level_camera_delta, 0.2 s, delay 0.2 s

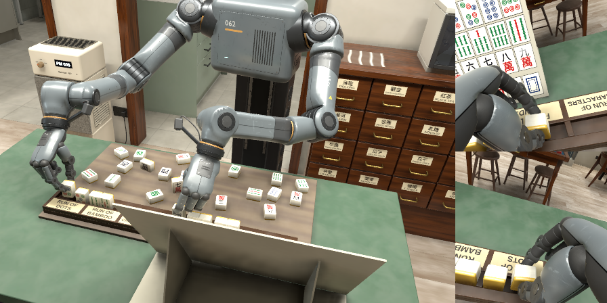R -376 603 776, 32 94 -11, -47 5 -88, 6, tips 16 30 123, 25 61 125, 6 45 63, -14 42 57. L -80 603 703, -34 94 5, 1 -5 100, 6, tips 16 -31 123, 25 -63 124, 6 -45 64, -13 -42 57. Base. Camera 675, 3 53 85, 100 -5 0

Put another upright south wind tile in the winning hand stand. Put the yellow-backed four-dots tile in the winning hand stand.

R505508500500508499494t504512497i499488496m500500500r500500500 L507504498499494500494t502490497i499510497m500501501r500501500 B500500500
